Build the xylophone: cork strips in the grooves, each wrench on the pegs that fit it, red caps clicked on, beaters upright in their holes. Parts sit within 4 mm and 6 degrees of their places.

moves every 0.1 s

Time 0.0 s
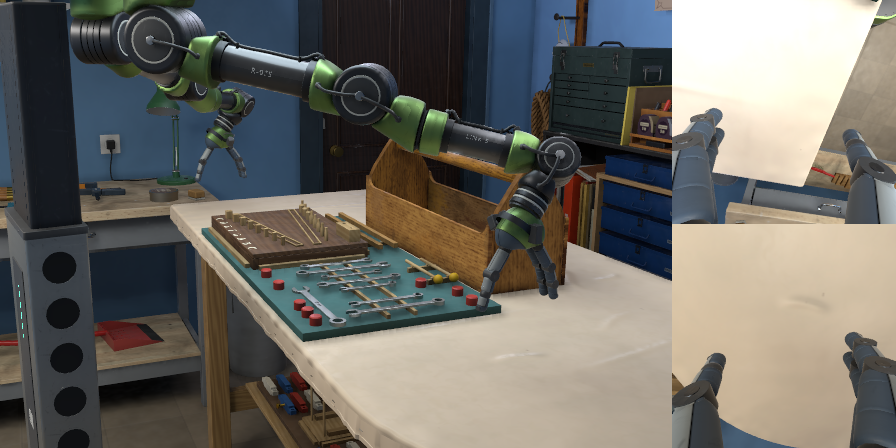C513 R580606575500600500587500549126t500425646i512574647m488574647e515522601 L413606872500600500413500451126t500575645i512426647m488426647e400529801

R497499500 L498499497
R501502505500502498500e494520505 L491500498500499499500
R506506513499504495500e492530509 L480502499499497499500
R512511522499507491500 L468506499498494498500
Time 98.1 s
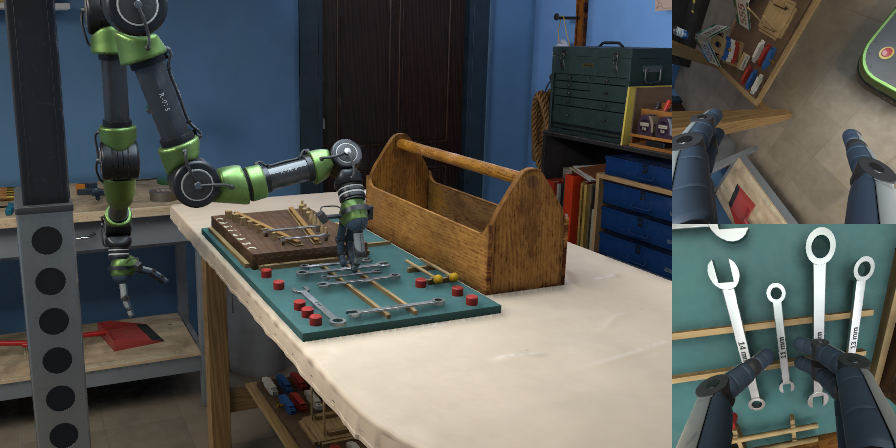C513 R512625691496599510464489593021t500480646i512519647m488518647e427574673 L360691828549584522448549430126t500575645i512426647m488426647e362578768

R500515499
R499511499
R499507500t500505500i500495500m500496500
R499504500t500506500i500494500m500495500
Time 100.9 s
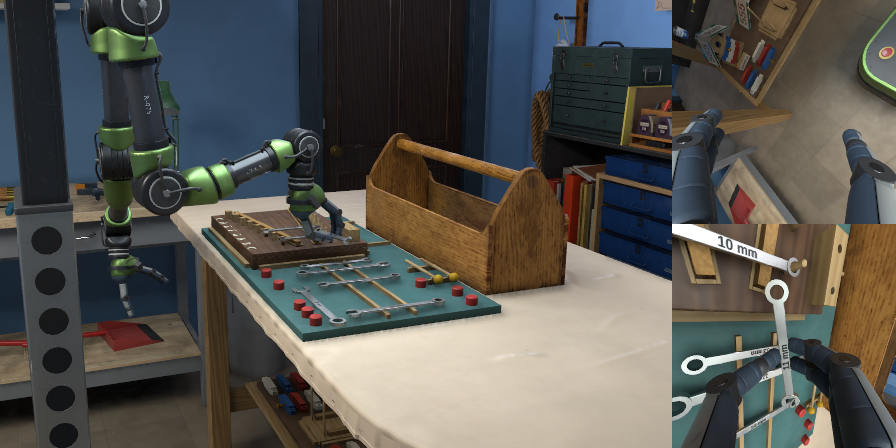C513 R501615717551580532567440544005t500489645i512511647m488512646e409577668 L360691828549584522448549430126t500575645i512426647m488426647e362578768

R480492536508550507500
R481492536507550510500
R481493535507549513500
R482493532506549517500
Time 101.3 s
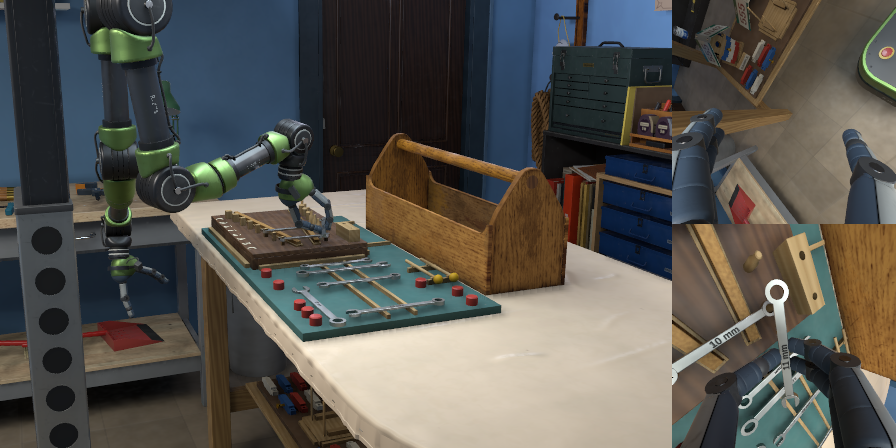C513 R494612730555583505583446491005t500489645i512511647m488512646e413577673 L360691828549584522448549430126t500575645i512426647m488426647e362578768

R481494530506548519500
R480495526506547521500
R478496524507546522500
R478497522509545521500
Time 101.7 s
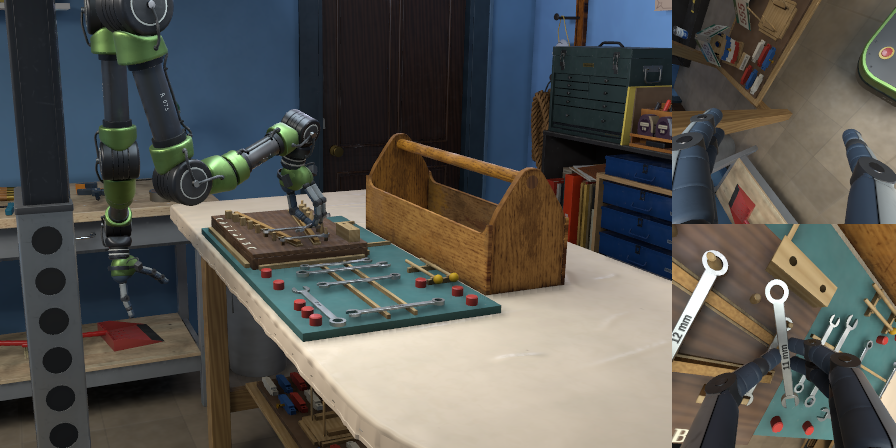C513 R488611739534593488576465445005t500489645i512511647m488512646e420574680 L360691828549584522448549430126t500575645i512426647m488426647e362578768

R479498520510544519500
R483500518509539515500
R486501515508532511500
R490503511506523508500
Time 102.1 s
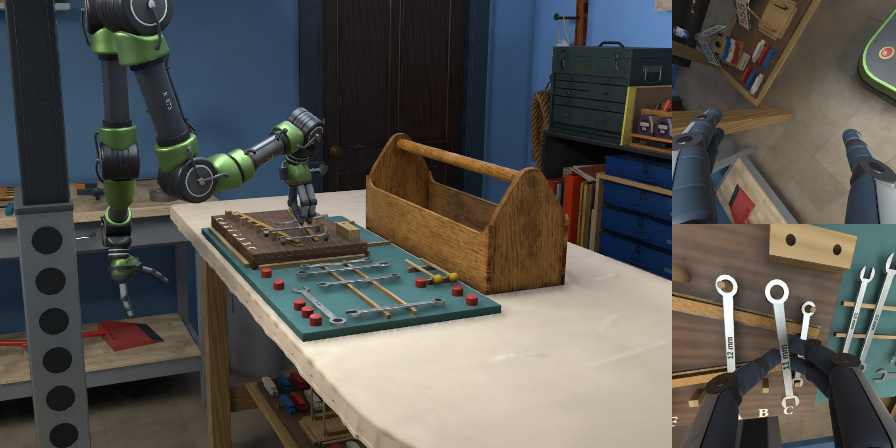C513 R482611745512598486553482417005t500489645i512511647m488512646e422574682 L360691828549584522448549430126t500575645i512426647m488426647e362578768

R493504507505516505500
R496504504503510503500
R498503502
R499502500
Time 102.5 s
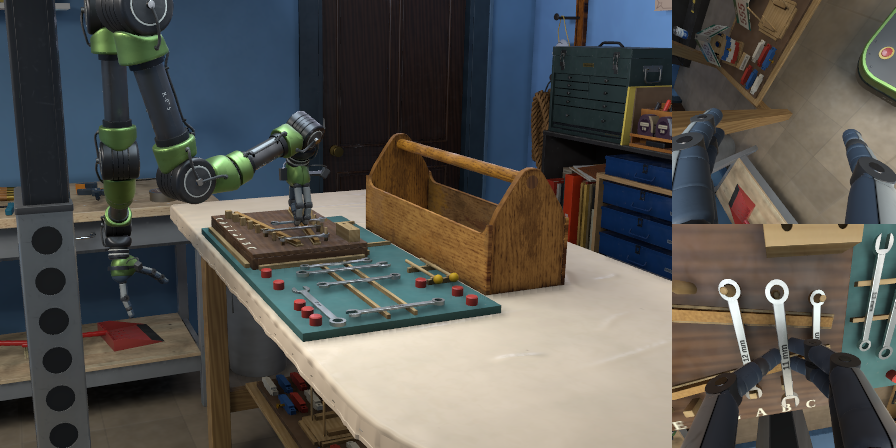C513 R480613748504599490537489408005t500489645i512511647m488512646e421574681 L360691828549584522448549430126t500575645i512426647m488426647e362578768

R499501499501501500500
hold
hold
R500499499t500514494i500486494m500487495
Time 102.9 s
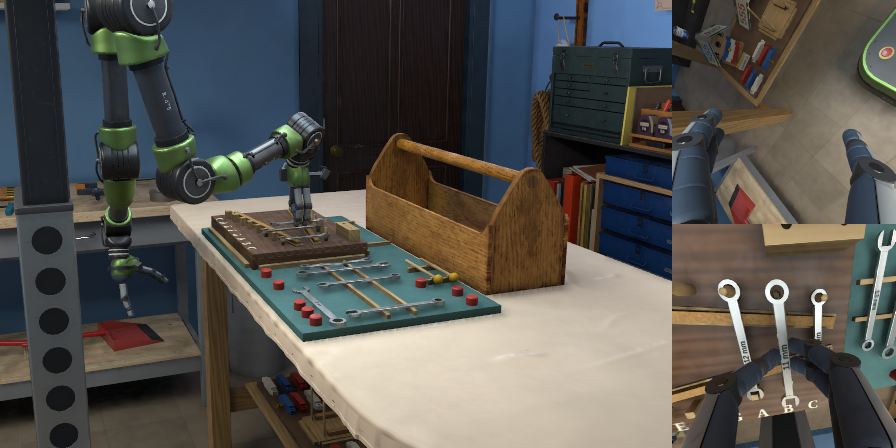C513 R480613748504599490536490407005t500489645i512511647m488512646e421574681 L360691828549584522448549430126t500575645i512426647m488426647e362578768

hold
hold
R499500499
R498502499501501498500
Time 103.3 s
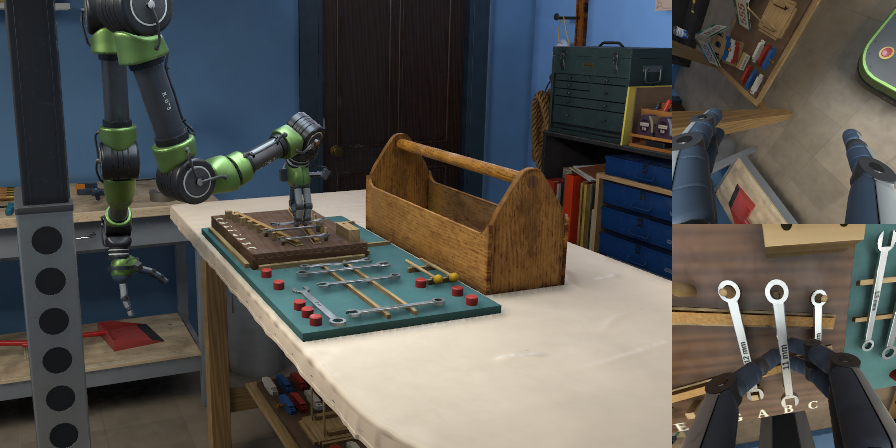C513 R480613748504599490536490407005t500489645i512511647m488511646e421574681 L360691828549584522448549430126t500575645i512426647m488426647e362578768

R497505499501501497500
R497506499501501497500
R498507499
R498507499
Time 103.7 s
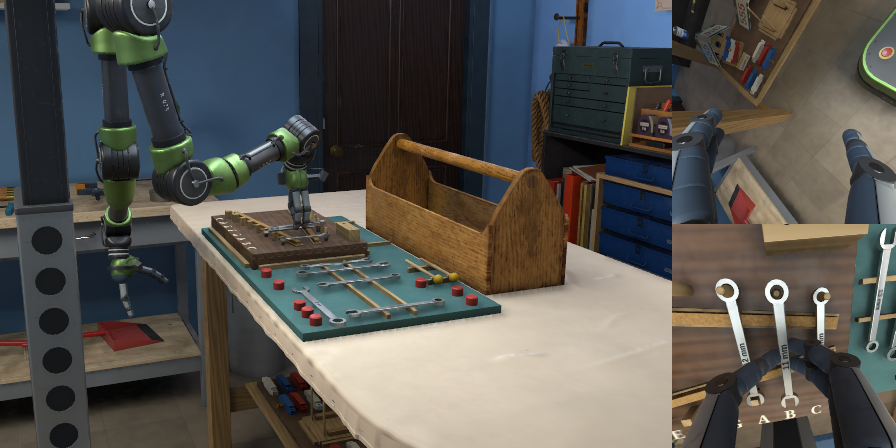C513 R480615748506599491535489407005t500489645i512511647m488511646e419575679 L360691828549584522448549430126t500575645i512426647m488426647e362578768

R499508499501500499500
R499507499
R499507499500500500500
R499507499
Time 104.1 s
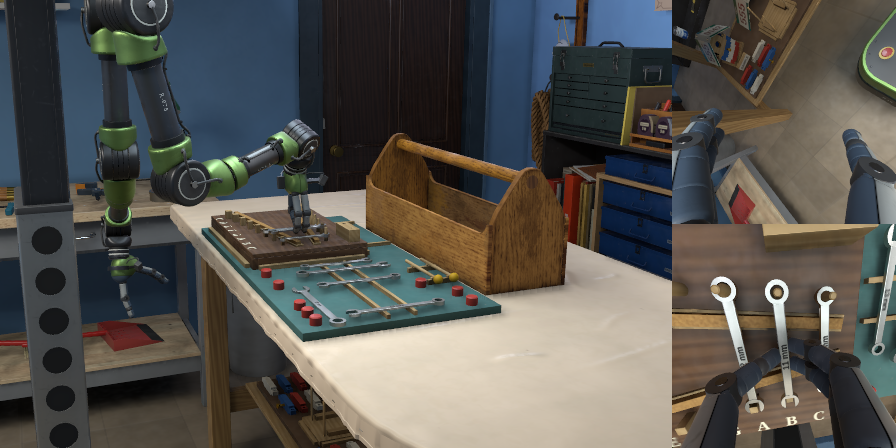C513 R479618748507599491535490407005t500489645i512511647m488511646e419575679 L360691828549584522448549430126t500575645i512426647m488426647e362578768

R500506499499500501500
R500505499t500509497i500492497m500492497
R500503499500500501500t500501500i500499500m500499500
Rt500499500i500501500m500501500
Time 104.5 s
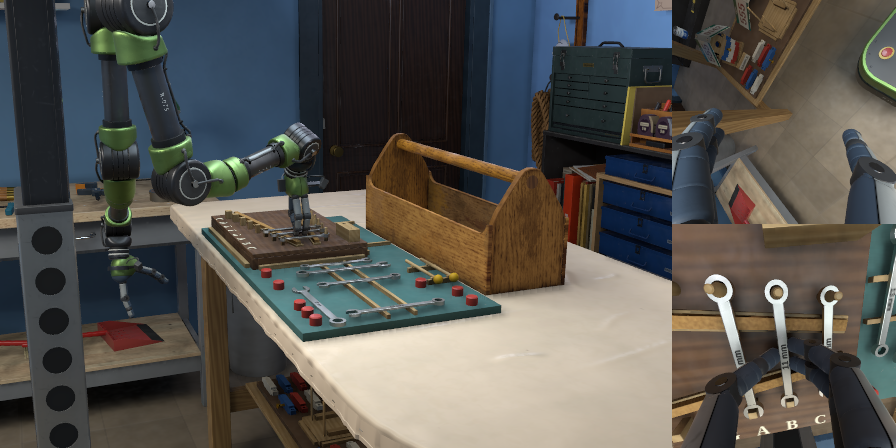C513 R480620748506599491535489407007t500488646i512512647m488512647e419575679 L360691828549584522448549430126t500575645i512426647m488426647e362578768

Rt500498499i500503500m500503500
Rt500497499i500503499m500504499
Rt500495500i500505500m500505500
Ri500504500m500503500
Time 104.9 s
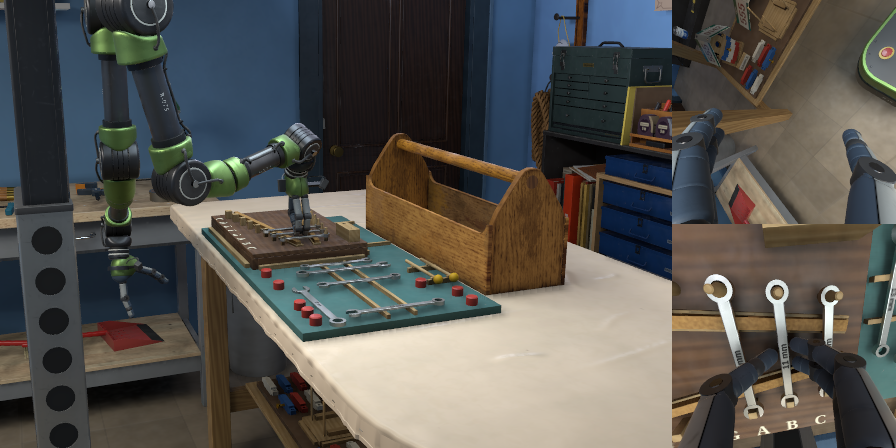C513 R480620748505599491535490407016t500484645i512516647m488516646e419575679 L360691828549584522448549430126t500575645i512426647m488426647e362578768

hold
hold
hold
R500490498t500498500i500502500m500502500
R502481494
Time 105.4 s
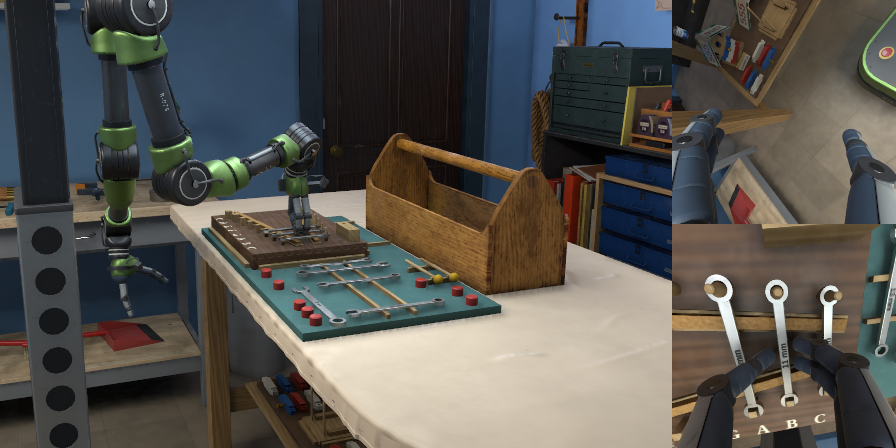C513 R480619748505599491535490407019t500482646i512518647m488517646e419575679 L360691828549584522448549430126t500575645i512426647m488426647e362578768

R508476483t500498500
R516478469
R524484454
R531491443
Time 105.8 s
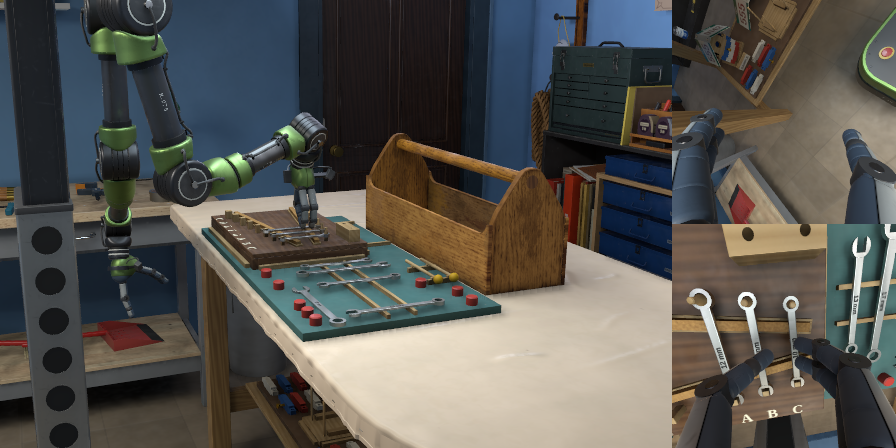C513 R484612741506599491535490407022t500480646i512519647m488519646e420575678 L360691828549584522448549430126t500575645i512426647m488426647e362578768

R534497436499500501500
R536501433
R536504433
R536506434
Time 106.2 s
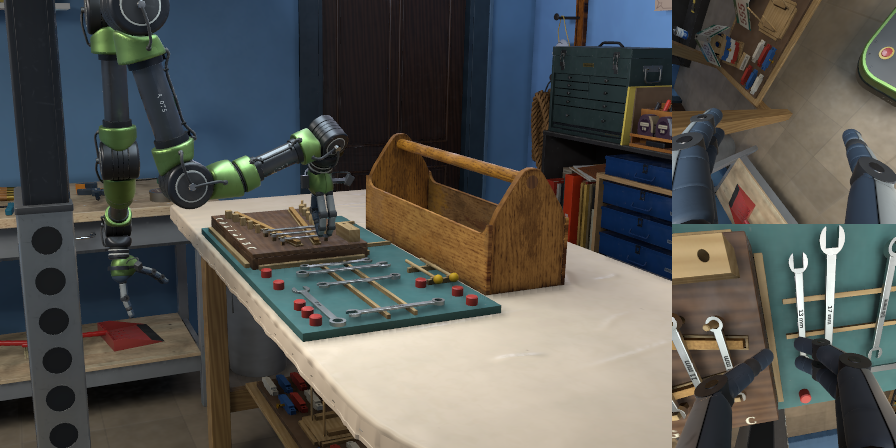C513 R495612720505599491535490407022t500480646i512519647m488519646e422575673 L360691828549584522448549430126t500575645i512426647m488426647e362578768

R536507434
R535509434499499500500
R535510434
R533511436
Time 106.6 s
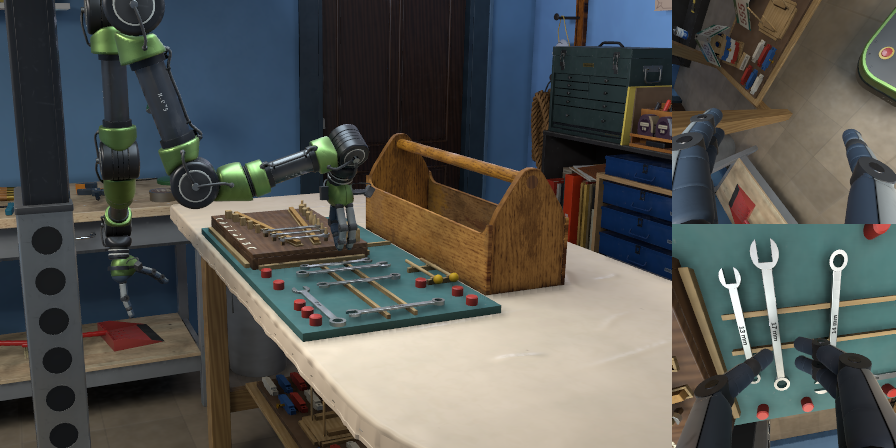C513 R506615700504599491536490407022t500480646i512519647m488519646e428574670 L360691828549584522448549430126t500575645i512426647m488426647e362578768

R530510444
R524510454
R518508467500500500500
R511506477
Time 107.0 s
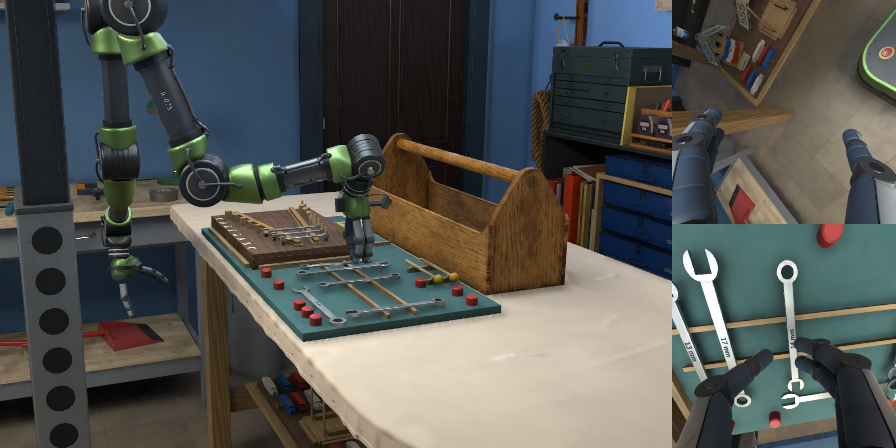C513 R516619683504600491536490407022t500480646i512519647m488519646e434572666 L360691828549584522448549430126t500575645i512426647m488426647e362578768

R507504486
R503503491
R501502495
hold
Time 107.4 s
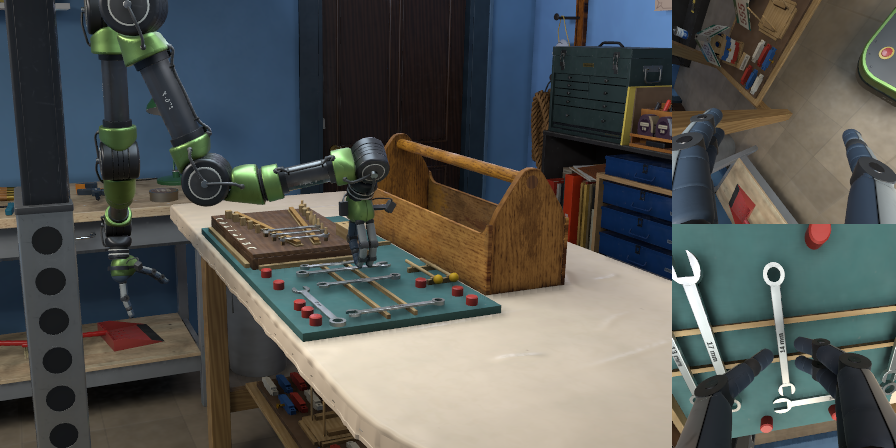C513 R517620680504599491536490407022t500480646i512519647m488519646e436572665 L360691828549584522448549430126t500575645i512426647m488426647e362578768

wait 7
R499499500
hold
hold
R499508501
R498516501
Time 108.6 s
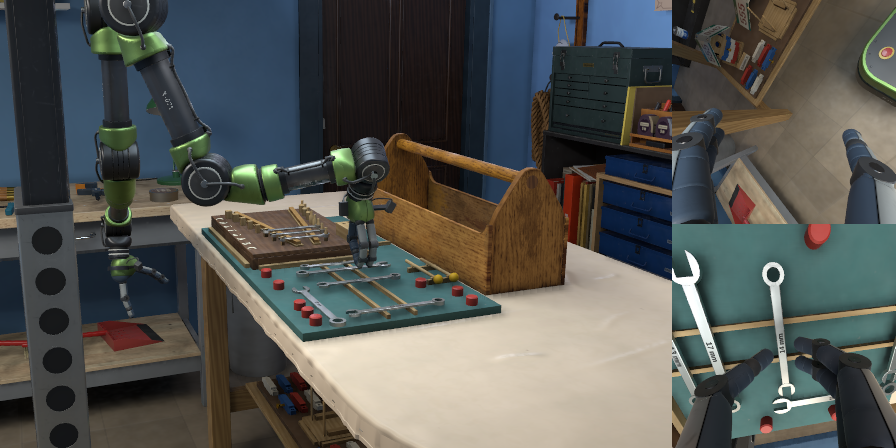C513 R517620680504599491536490407022t500480646i512519647m488519646e436572665 L360691828549584522448549430126t500575645i512426647m488426647e362578768

R498523500
R498523500
R499519499
R499515499
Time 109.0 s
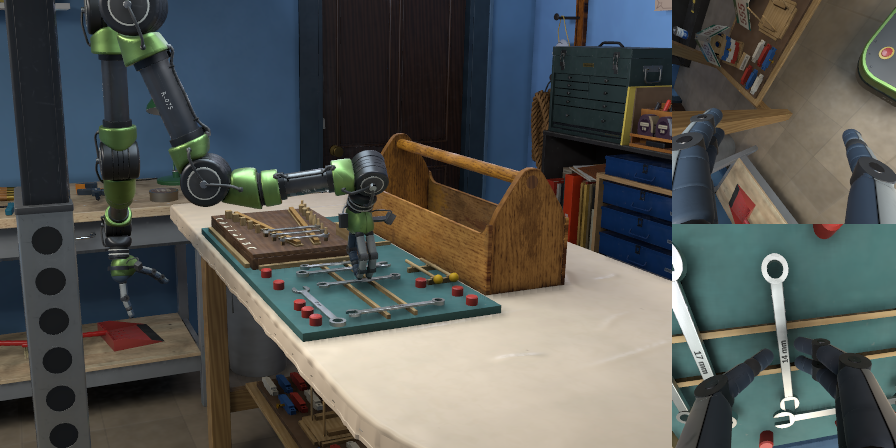C513 R517627681504599491536490407022t500480646i512519647m488519646e435572666 L360691828549584522448549430126t500575645i512426647m488426647e362578768

R499510499499500500500
R499507500
hold
hold
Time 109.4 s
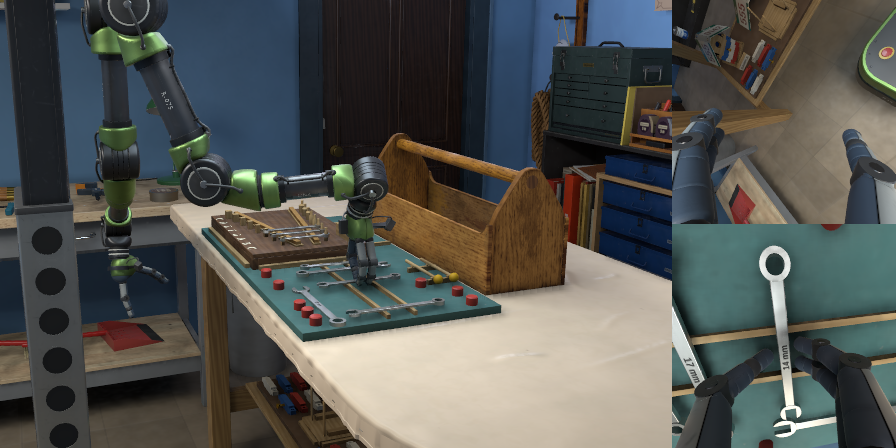C513 R517630680504599490536489407022t500480646i512519647m488519646e435572666 L360691828549584522448549430126t500575645i512426647m488426647e362578768

hold
Rt500505500i500495500m500496500
hold
Rt500506500i500495500m500496500
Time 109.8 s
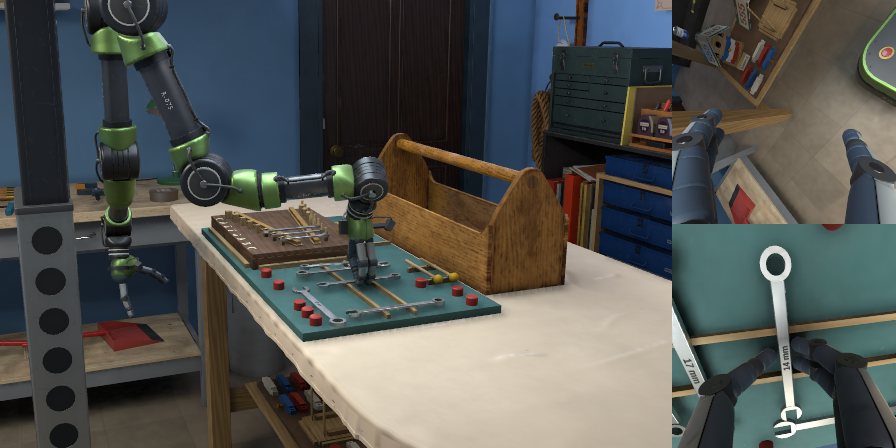C513 R517630681504599490536489407015t500484646i512516647m488516646e435572666 L360691828549584522448549430126t500575645i512426647m488426647e362578768

Rt500506500i500494500m500496500
Rt500506500i500495500m500496500
Rt500501500i500497500m500496500
Rt500504498i500496498m500498499
Rt500510495i500492496m500494497
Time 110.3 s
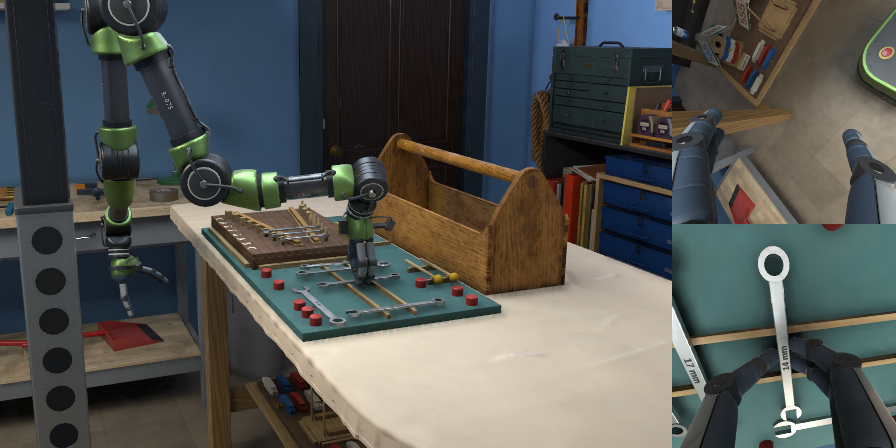C513 R517630681504599490536489407010t500486646i512513647m488513647e435572666 L360691828549584522448549430126t500575645i512426647m488426647e362578768

Rt500516492i500488494m500490495
Rt500517492i500487495m500488495
R499498500t500515493
R497489503
